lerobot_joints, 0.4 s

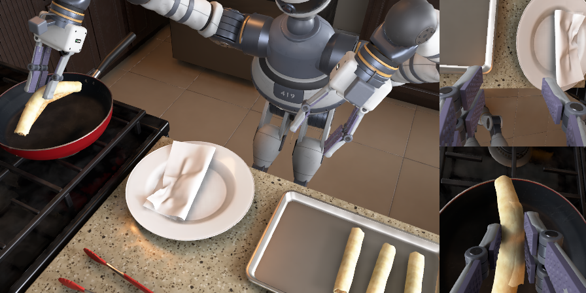R joints 158 42 66 61 96 82 10, 589 -384 1092, 57 -16 -80, 1 -98 21, 23. L joints 155 35 83 66 -54 -94 48, 493 167 1112, 26 -39 -89, 11 -90 42, 60. Torso joints 376. Camera 1048 256 1606, -64 -32 -70, -45 89 0
{"right_j1.pos": 158.0, "right_j2.pos": 41.6, "right_j3.pos": 66.2, "right_j4.pos": 60.9, "right_j5.pos": 95.8, "right_j6.pos": 81.5, "right_j7.pos": 10.2, "right_grip.pos": 19, "left_j1.pos": 155.3, "left_j2.pos": 35.4, "left_j3.pos": 82.9, "left_j4.pos": 65.9, "left_j5.pos": -54.5, "left_j6.pos": -93.6, "left_j7.pos": 47.5, "left_grip.pos": 50, "t1.pos": 376.1}

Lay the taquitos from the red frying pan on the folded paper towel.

{"right_j1.pos": 158.6, "right_j2.pos": 41.4, "right_j3.pos": 66.6, "right_j4.pos": 63.7, "right_j5.pos": 96.2, "right_j6.pos": 81.5, "right_j7.pos": 13.0, "right_grip.pos": 19, "left_j1.pos": 155.3, "left_j2.pos": 35.5, "left_j3.pos": 82.9, "left_j4.pos": 66.0, "left_j5.pos": -54.5, "left_j6.pos": -93.6, "left_j7.pos": 47.5, "left_grip.pos": 50, "t1.pos": 376.1}
